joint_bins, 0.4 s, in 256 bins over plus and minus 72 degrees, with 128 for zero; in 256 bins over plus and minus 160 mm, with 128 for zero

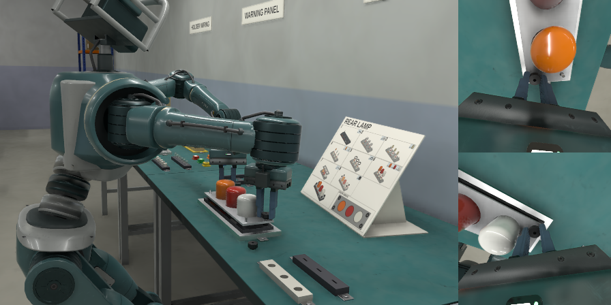R joints 88 49 -95 118 -94 85 -153, 394 -179 53, 0 1 -100, 66 -75 0, 21. L joints 102 30 -111 113 -86 72 152, 393 86 53, 0 0 -100, -95 31 0, 21. Torso joints 303. Base. Camera -113 -1164 419, 37 91 -19, 93 -37 2

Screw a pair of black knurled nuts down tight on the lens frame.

127 128 130 128 128 129 219 31 126 129 131 128 127 130 37 31 128 128 128 128
